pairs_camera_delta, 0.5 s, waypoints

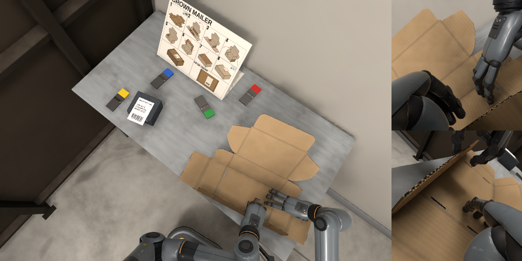R 377 331 976, 2 31 95, -89 -43 16, 96, tips 17 -37 107, 32 130 107, 6 133 106, -21 131 104. L 225 313 898, 6 14 99, -42 90 -10, 23, tips 17 -22 124, 25 -60 123, 6 -61 123, -13 -40 64. Base. Camera 1827, 1 -31 -95

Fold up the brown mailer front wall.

R: position x=+4 y=+9 z=+9 rotation rx=-2.0 ry=+2.0 rz=-0.7 grip=-1 thumb thumb_x=+1 thumb_y=+0 thumb_z=+0 index index_x=+0 index_y=-1 index_z=+0 middle middle_x=+0 middle_y=-22 middle_z=+10 ring ring_x=+0 ring_y=+0 ring_z=+0 | L: position x=+12 y=-21 z=+20 rotation rx=-0.3 ry=-0.1 rz=-0.2 grip=-5 thumb thumb_x=-1 thumb_y=-4 thumb_z=-1 index index_x=+1 index_y=-10 index_z=+1 middle middle_x=+0 middle_y=-8 middle_z=+1 ring ring_x=+0 ring_y=+0 ring_z=+3 | base forward=+0 left=+0 turn_left=+0.0
